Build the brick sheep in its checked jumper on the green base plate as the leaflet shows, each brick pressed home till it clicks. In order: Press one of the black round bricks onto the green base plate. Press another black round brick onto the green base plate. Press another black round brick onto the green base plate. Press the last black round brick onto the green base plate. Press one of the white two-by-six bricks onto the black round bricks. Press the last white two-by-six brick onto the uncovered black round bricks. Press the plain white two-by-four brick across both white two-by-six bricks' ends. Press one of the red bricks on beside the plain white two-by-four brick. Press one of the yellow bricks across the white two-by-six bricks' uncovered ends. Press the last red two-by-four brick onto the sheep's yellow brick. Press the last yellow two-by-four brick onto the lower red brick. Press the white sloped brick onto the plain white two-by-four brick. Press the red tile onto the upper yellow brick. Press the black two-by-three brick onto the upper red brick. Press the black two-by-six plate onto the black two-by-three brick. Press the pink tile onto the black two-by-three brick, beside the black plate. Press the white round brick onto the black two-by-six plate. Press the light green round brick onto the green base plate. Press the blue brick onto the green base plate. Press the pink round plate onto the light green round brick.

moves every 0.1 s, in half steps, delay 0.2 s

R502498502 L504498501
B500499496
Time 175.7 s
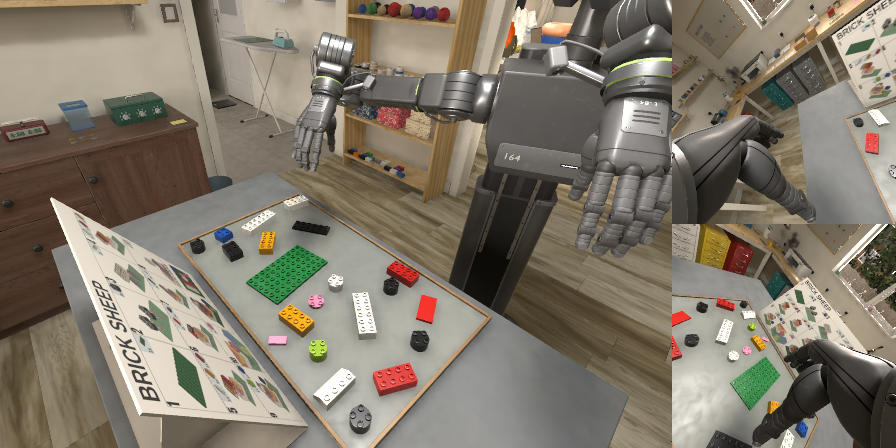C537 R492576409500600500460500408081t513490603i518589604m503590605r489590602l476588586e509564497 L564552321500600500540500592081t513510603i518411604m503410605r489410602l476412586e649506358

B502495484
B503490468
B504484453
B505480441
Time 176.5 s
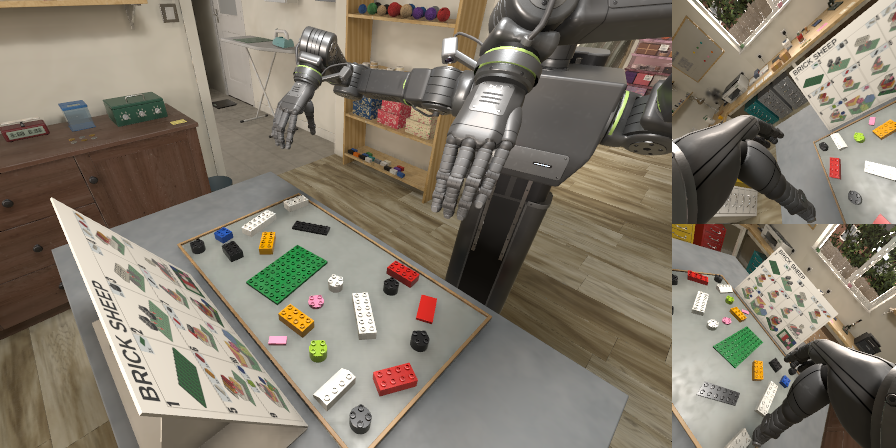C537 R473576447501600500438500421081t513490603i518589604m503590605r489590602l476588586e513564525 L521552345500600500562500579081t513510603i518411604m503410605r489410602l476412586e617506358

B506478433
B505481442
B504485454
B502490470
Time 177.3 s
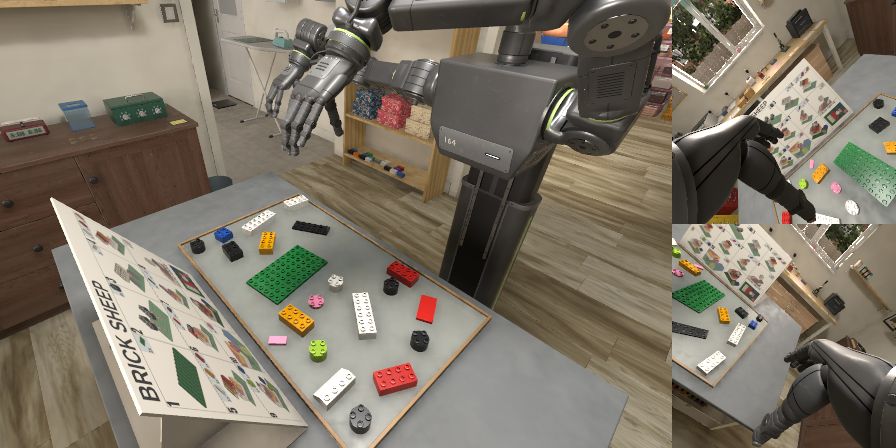C537 R467576484500600500422500437081t513490603i518589604m503590605r489590602l476588586e523564554 L491552373500600500578500563081t513510603i518411604m503410605r489410602l476412586e583506366

hold
hold
hold
hold
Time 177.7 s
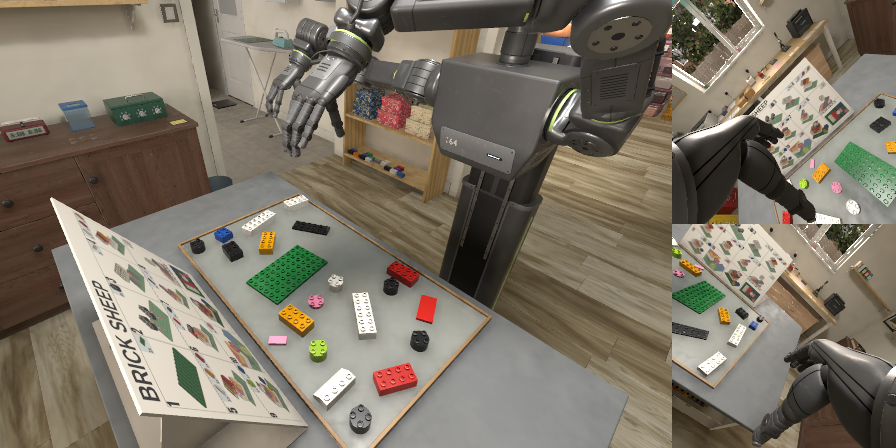C537 R466576484500600500422500437081t513490603i518589604m503590605r489590602l476588586e523564554 L491552373500600500578500563081t513510603i518411604m503410605r489410602l476412586e583507366

hold
hold
hold
hold
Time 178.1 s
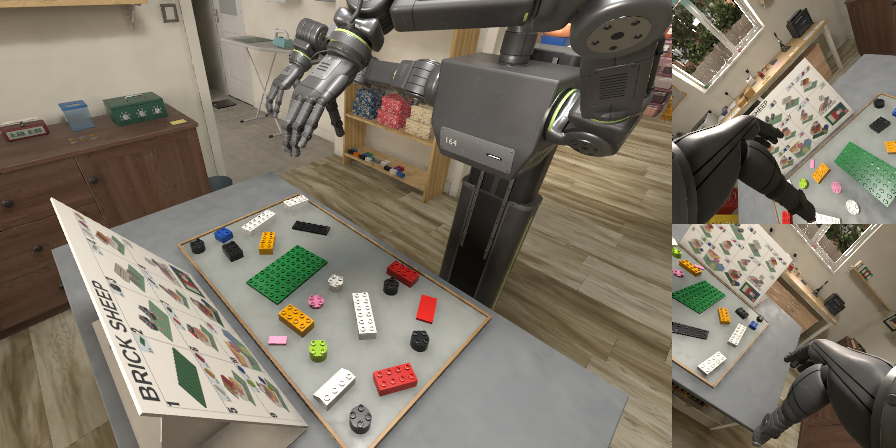C537 R467576484500600500422500437081t513490603i518589604m503590605r489590602l476588586e523564554 L491552373500600500578500563081t513510603i518411604m503410605r489410602l476412586e583506366

hold
Li501500500r500506501l500501500
Lm501500500r500528499l501515506
Li502500500r501552479l504541500
Lm502500500r502547457l506552479
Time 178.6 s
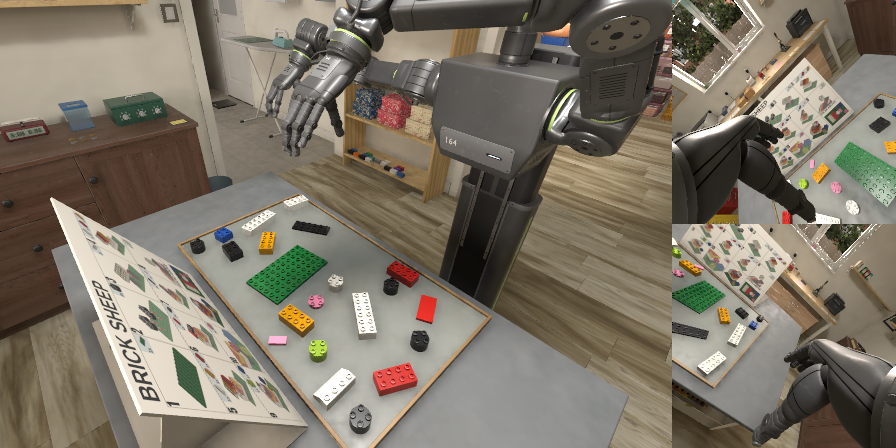C537 R467576484500600500422500437081t513490603i518589604m503590605r489590602l476588586e523564554 L491552373500600500578500563081t513510603i518411604m504410605r489420603l477416588e583506366

Lr500526460l504537462
Lr500504476l501514466
Lr501500491l500500482
Ll500500494
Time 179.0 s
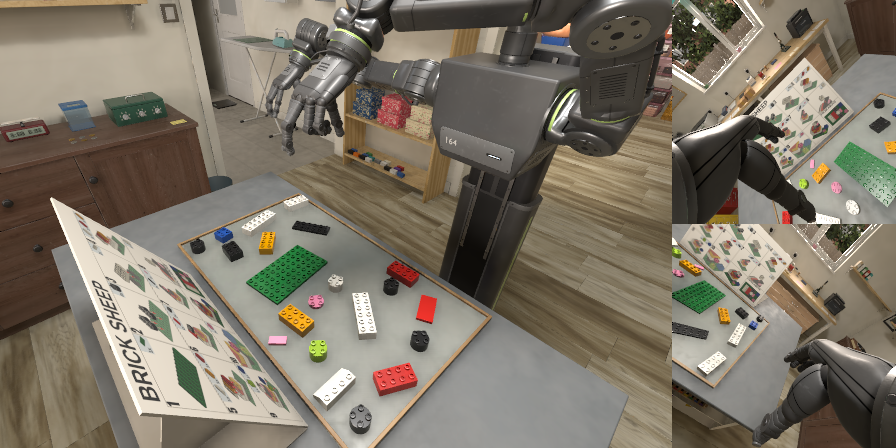C537 R467576484500600500422500437081t513490603i518589604m503590605r489590602l476588586e523564554 L491552373500600500578500563081t513511603i520411604m505410605r491467562l482468561e583506366

L508506498500504500500t500495501i500508501m500505500r501500498l501500498
L516520498500510500500t500490501i500513501m500511500r500500499
L528540498500520500500t500488501i500513500m500512500
L540562495500530500500t500487500i500511500m500512500
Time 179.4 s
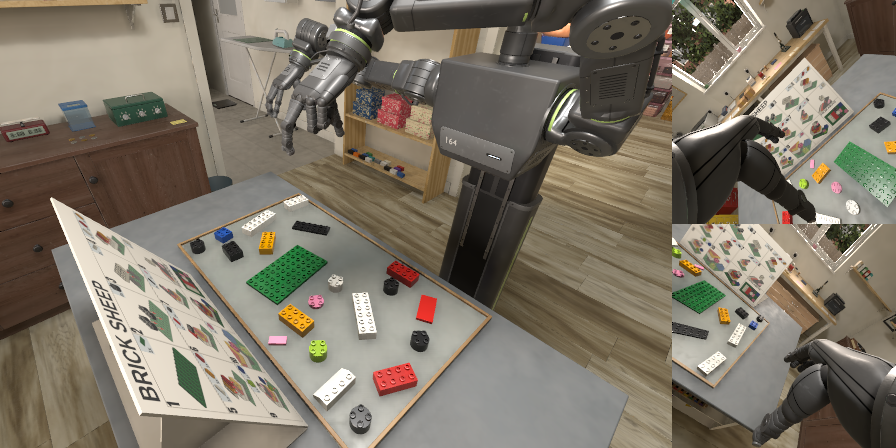C537 R466576484500600500422500437081t513490603i518589604m503590605r489590602l476588586e523564554 L491552373500600500578500563081t513508604i520416605m505413605r492466556l482468551e583507366

L550578495500538500500t500488500i500505500m500512500
L556590496500544500500t500495500i500505500m500505500e545528435
L559596497500548500500t500495500i500504500m500505500e547534434
L561598499502550500500t500491500i500505500r500500499l500500499e545540437
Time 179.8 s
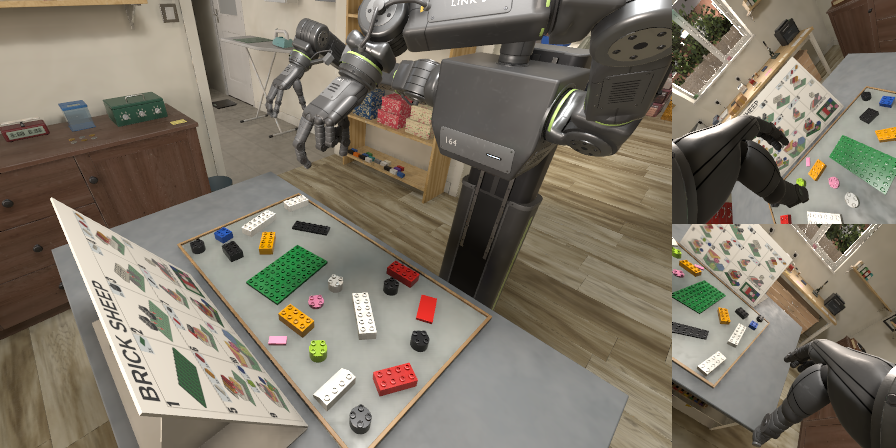C537 R467576484500600500422500437081t513490603i518589604m503590605r489590602l476588586e523564554 L496562372500600499587500550051t513492605i520429605m505429605r492466556l482468550e589510357

L561600499502550500500t500499500i500501500m500502500e543546437
L561600497502550500500t500493499i500504499m500505499e542552439
L561600497502550500500t500502500i500499500m500501500e539554444
L563600496502548500500i500499500
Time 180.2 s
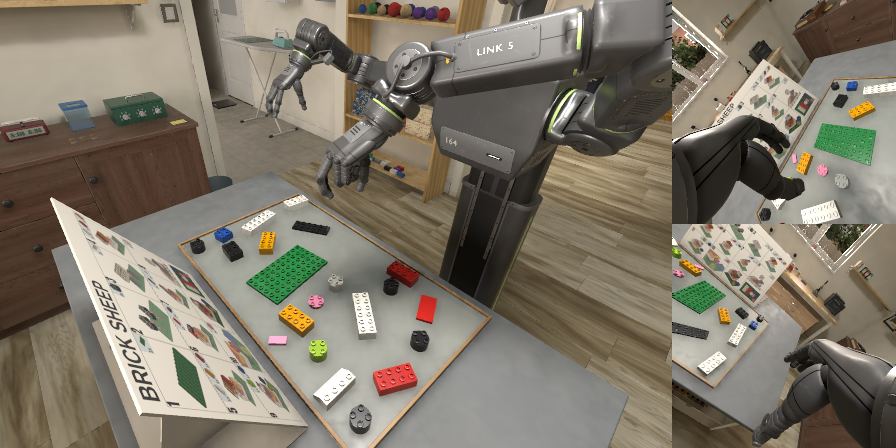C537 R467576484500600500422500437081t513490603i518589604m503590605r489590602l476588586e523564554 L505577372500600499597500525043t513487605i520433605m505432605r492466555l482467550e596516347

L563600496500548500500l500500501
L561600497500548500500m500499500
L561600497500550500500
L561600497500550500500
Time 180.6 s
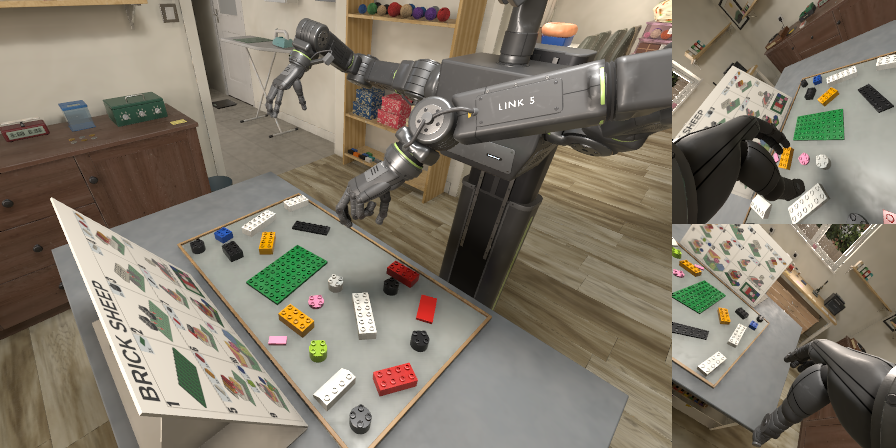C537 R467576484500600500422500437081t513490603i518589604m503590605r489590602l476588586e523564554 L514593371500600500600500499043t513488605i520433605m505433605r492466555l482468550e602525339

L558600495502548500500e532578462
L554598496502546500500
L547590498502540500500
L536576498500532500500e515564482
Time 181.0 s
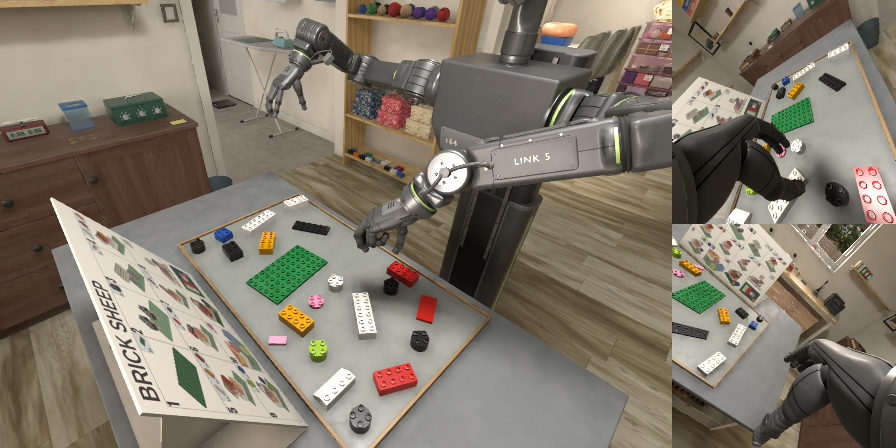C537 R467576484500600500422500437081t513490603i518589604m503590605r489590602l476588586e523564554 L523609371500600500596500473044t513488605i520432605m505432605r492466555l482468550e607536333

L524556499500522500500e511554487
Le506538492
hold
L504504499
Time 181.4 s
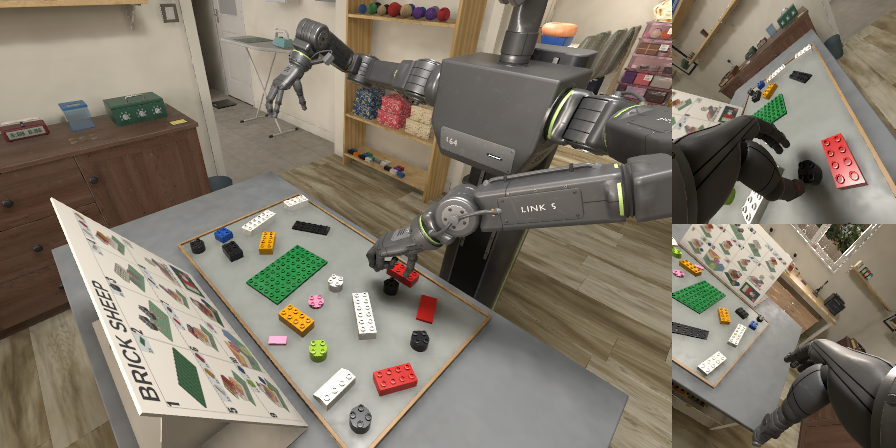C537 R467576484500600500422500437081t513490603i518589604m503590605r489590602l476588586e523565554 L528620371500600500590500457044t513488605i520432605m505432605r492466555l482468550e610545331

hold
hold
hold
hold
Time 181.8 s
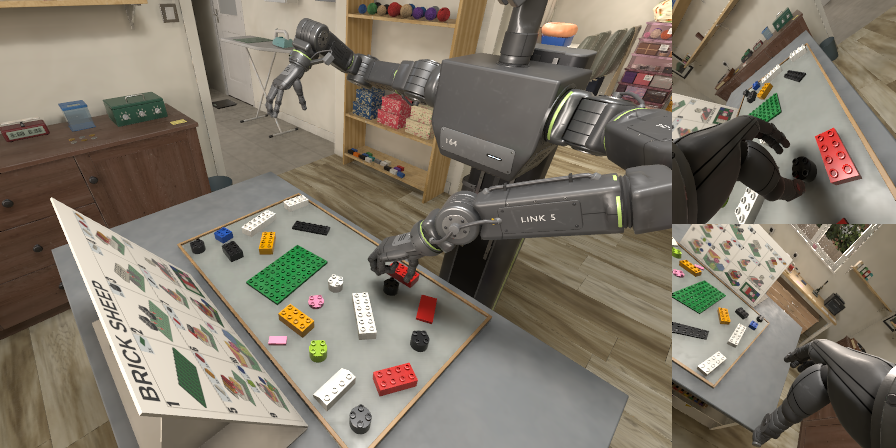C537 R467576484500600500422500437081t513490603i518589604m503590605r489590602l476588586e523564554 L528622371501600500590500456044t513488605i520432605m505432605r492466555l482468550e610546331

hold
L504498499
hold
hold
L504498501
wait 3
L502506500
L502516500
L502524500
L502530502
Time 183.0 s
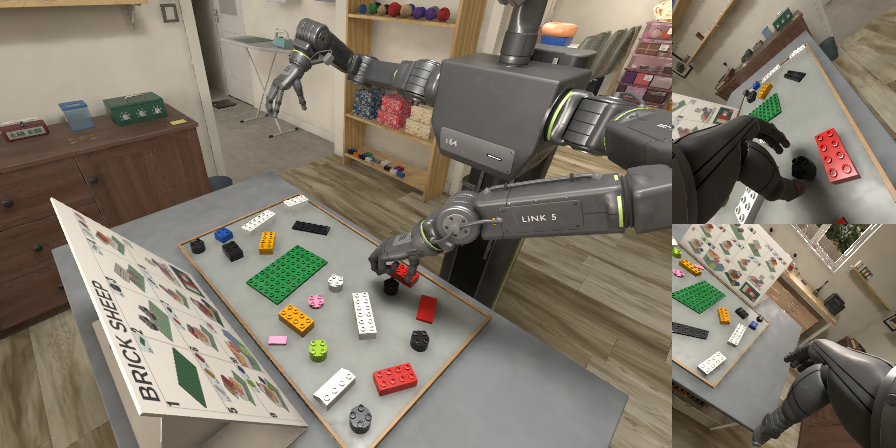C537 R467576484500600500422500437081t513490603i518589604m503590605r489590602l476588586e523564554 L529622371501600500590500456044t513488605i520432605m505432605r492466555l482468550e610546331

L502530502500500502500
L502530502t500497500i500503500m500503500
L502526500t500495500i500505500m500505500
L502520500t500495500m500505500
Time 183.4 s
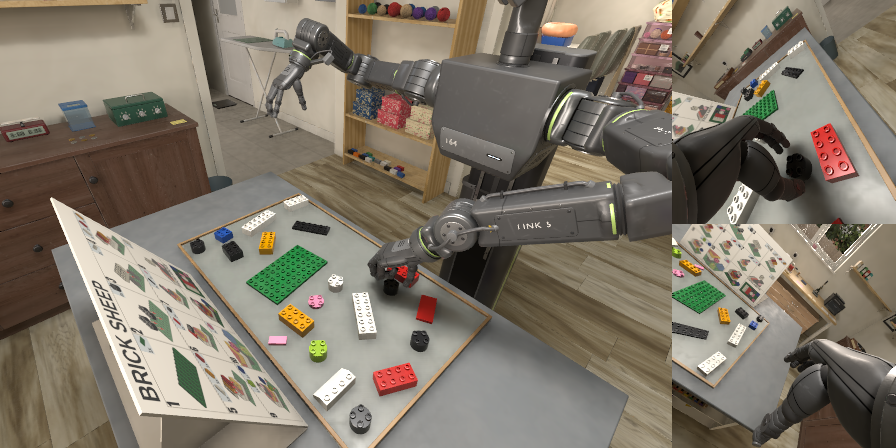C537 R467576484500600500422500437081t513490603i518589604m503590605r489590602l476588586e523564554 L529626371500600500590500456044t513488605i520433605m505433605r492466555l482468550e609549331

Lt500495500i500505500m500505500
Lt500496500i500505500m500505500
Lt500496500m500505500
Lt500495500i500504500m500505500
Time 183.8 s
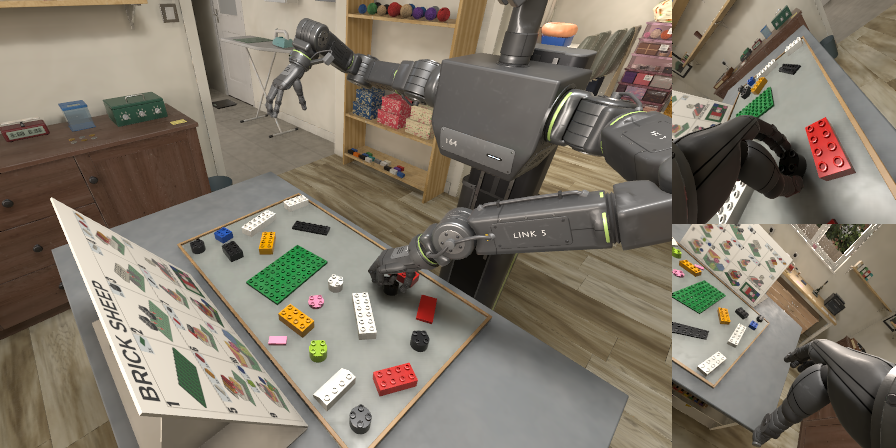C537 R467576484500600500422500437081t513490603i518589604m503590605r489590602l476588586e523564554 L528629371500600501590500456030t513482605i520439605m505440605r492466555l482468550e608551331

Lt500499500i501500500m500501500
L502496500t500491498i500504499m500504498l501500499
L500482500t501483495i499507498m500507497r500500498l501500498
L495464503t502477492i498511497m499510496
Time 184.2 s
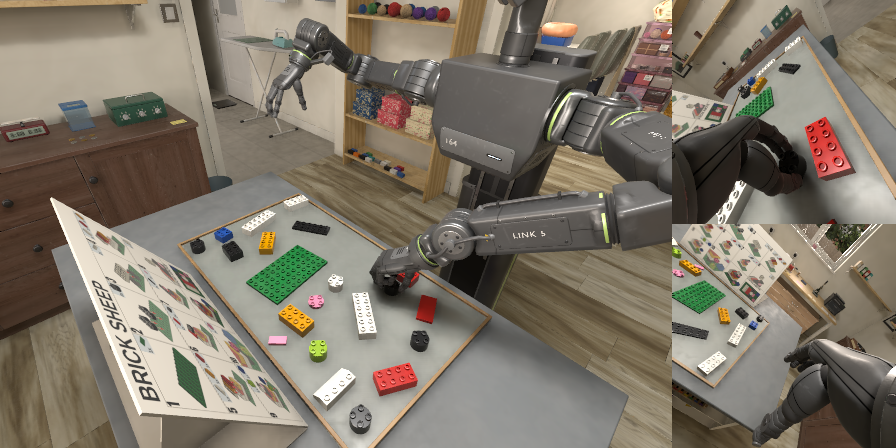C537 R467576484500600500422500437081t513490603i518589604m503590605r489590602l476588586e523564554 L528629371500600500590500456028t513481605i520441605m505442605r492466555l482468550e608551331

L473448508498494500500t502479493m499510496r500500497l501500498
L446440516500488500500t502479493i498512497m500512496l501500498
L413452526500482500500r500500498e426474527
L388470531500478500500i499512497r500500498l500500498e400486539
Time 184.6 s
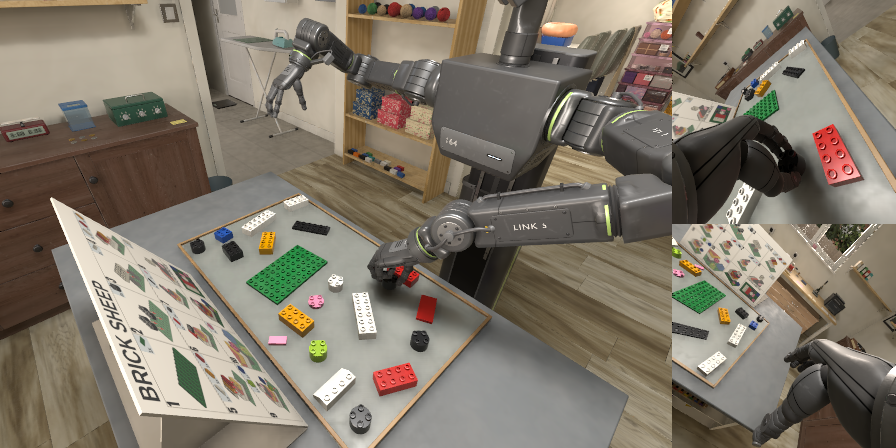C537 R467576484500600500422500437081t513490603i518589604m503590605r489590602l476588586e523564554 L525623371500600500591500458025t513479604i520441605m505442605r492467552l483467548e606547331

L373488537500478500500e384498551
L367500538500476502500t502478493m499511496r500500498l500500498e380512560
L365506538500476502500e384520567
L367508538498476502500e389526574
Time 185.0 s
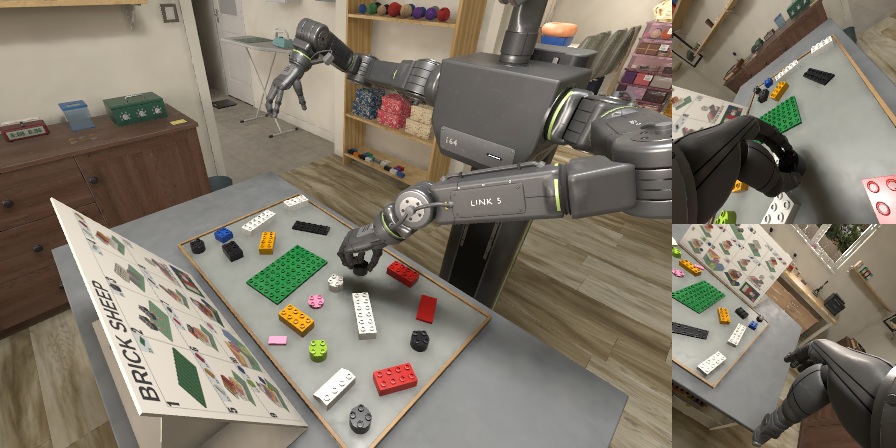C537 R466576484500600500422500437081t513490603i518589604m503590605r489590602l476588586e523564554 L504620377501600500595499470025t513479604i520442605m505442605r492467550l482467545e590546338

L375512536498478502500r500499498l500499499e395534579
L390518531498482502500e412536575
L415524523e434538562
L444528517
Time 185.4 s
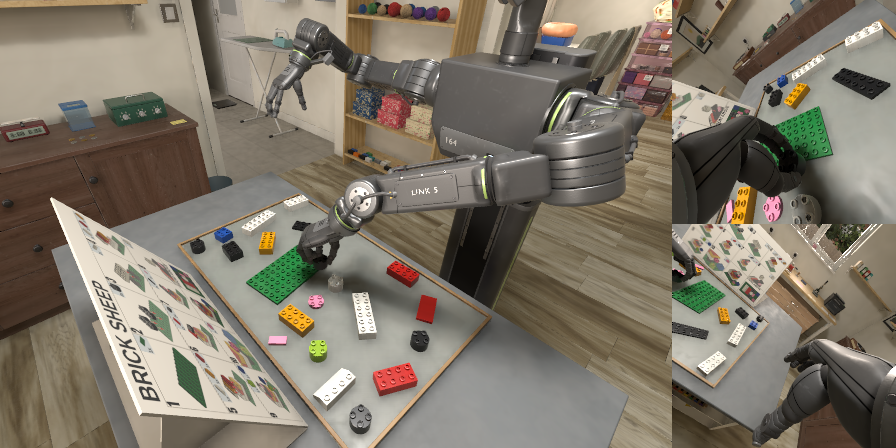C537 R466576484500600500422500437081t513490603i518589604m503590605r489590602l476588586e523564554 L487622382501600500598499480025t513479604i520442605m505443605r492466548l482467544e573550349

L469522509r500499499l500499499
L488514503500498502500
hold
hold
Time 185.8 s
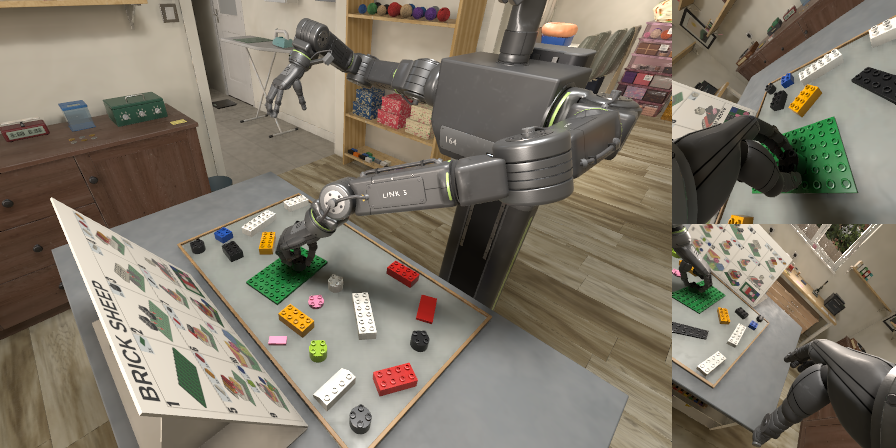C537 R466576484500600500422500437081t513490603i518589604m503590605r489590602l476588586e523564554 L479625384501600500598499482025t513479604i520442605m505443605r492465547l482466543e568555355

L502498500r499499500l500499500
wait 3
L502500500
L502504500500502500500
L502508500
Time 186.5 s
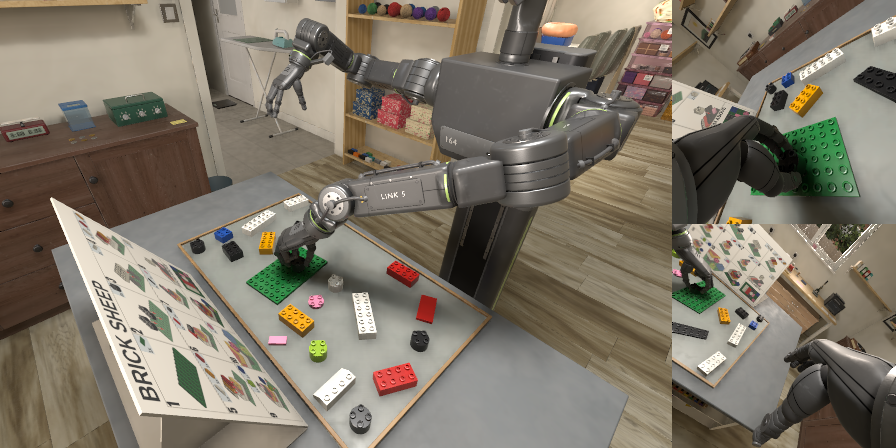C537 R467576484500600500422500437081t513490603i518589604m503590605r489590602l476588586e523564554 L479626384500600500598500483025t513479604i520442605m505443605r491464547l481465543e568555355

L502510502
L504510501
L504512501
L504512499
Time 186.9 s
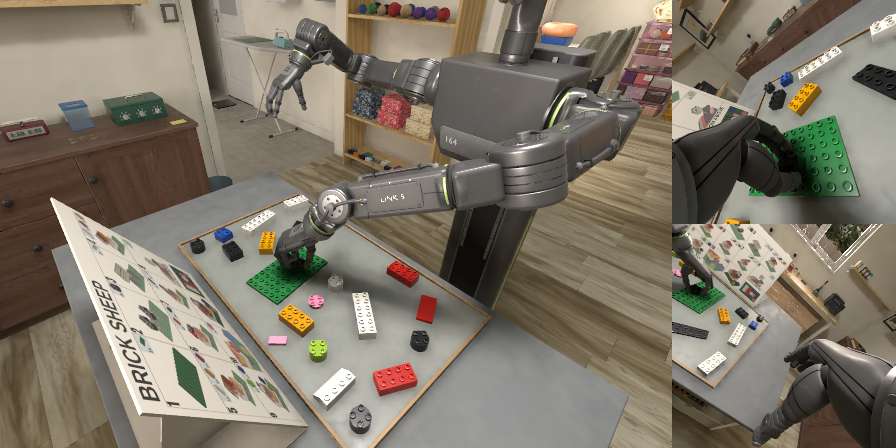C537 R466576484500600500422500437081t513490603i518589604m503590605r489590602l476588586e523564554 L479627384500600500598500482025t513479604i520442605m505443605r491464547l481465543e567556355

L504516499
L504518499
hold
hold
